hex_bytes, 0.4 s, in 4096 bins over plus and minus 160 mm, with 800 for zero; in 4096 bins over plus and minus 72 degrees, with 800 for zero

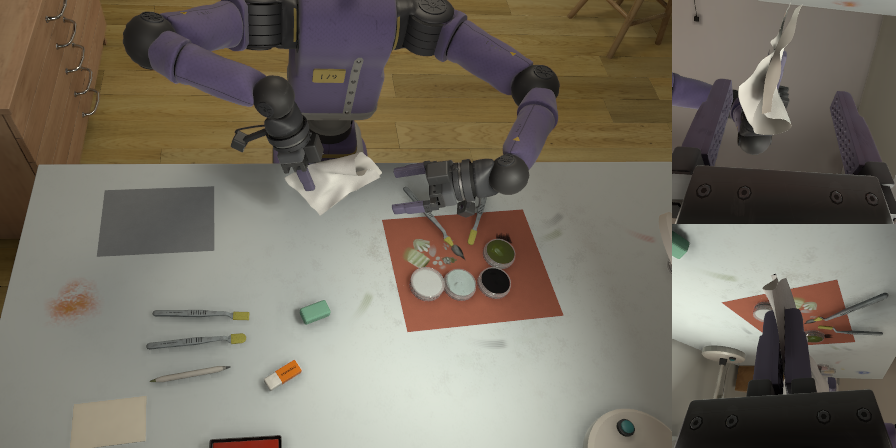R 28 805 616, 36 92 -18, 16 13 98, 2. L 184 790 598, -90 43 8, -9 0 -100, 68. Camera 958, 8 83 55, 100 -9 0

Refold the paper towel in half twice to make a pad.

7FA800803800800800FFF5867EA7F480485E855000
